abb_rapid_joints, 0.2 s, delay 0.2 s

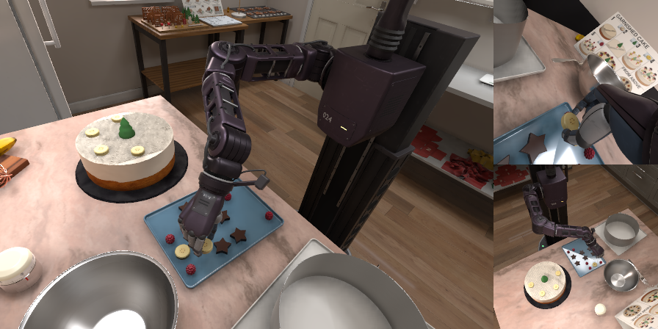R joints 95 9 -104 80 67 -50 52, 579 111 63, 3 1 -100, 85 52 3, 17, tips 13 18 104, 13 58 106, 6 36 59, -8 34 53, -18 34 48. Torso joints 613. Base. Camera 705 366 527, -47 -59 -66, -83 54 11
MoveAbsJ [95.4,8.9,-103.5,79.5,67.4,-50.5,51.5], vmax, fine, tool0;
g_MoveTo 16.6;
Set_thumb [12.8,18.3,103.9];
Set_index [13.0,58.5,105.5];
Set_middle [5.5,36.4,59.4];
Set_ring [-7.9,33.9,52.9];
Set_little [-18.1,33.6,47.8];
Set_torso [612.8];
Set_base [0.0,0.0,0.0];

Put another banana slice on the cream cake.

MoveAbsJ [103.0,23.4,-101.3,93.9,69.3,-59.2,58.1], vmax, fine, tool0;
g_MoveTo 12.6;
Set_thumb [13.4,20.8,103.9];
Set_index [12.4,56.0,105.3];
Set_middle [5.5,36.4,59.3];
Set_ring [-7.9,33.9,52.7];
Set_little [-18.0,33.6,47.7];
Set_base [-0.1,0.0,0.0];
